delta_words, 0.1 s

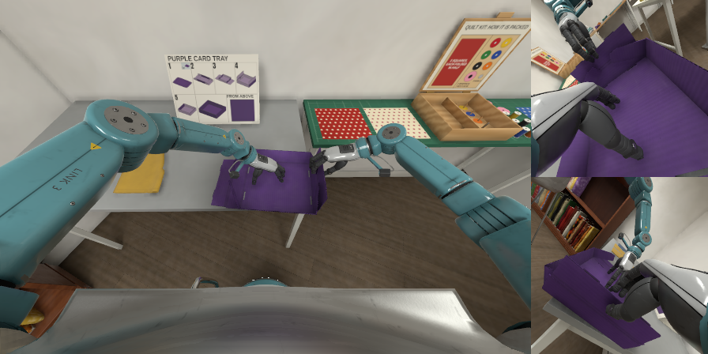R 189 496 370, -34 94 2, -94 -34 7, 26, tips 15 26 125, 21 67 125, 4 67 125. L 7 573 383, 3 100 -3, -99 3 -12, 93, tips 16 6 125, 21 -103 125, 3 -101 126. Base. Head 0 55. Camera 599, 0 82 57, 100 0 0

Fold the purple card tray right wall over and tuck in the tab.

R right 0 tipaway 0 close 1t500501500i500500500m499500500 L left 3 up 26 away 1 tipnear 2 ccw 3 tipright 3 open 3t500507498i500497500m501493499 B500500500
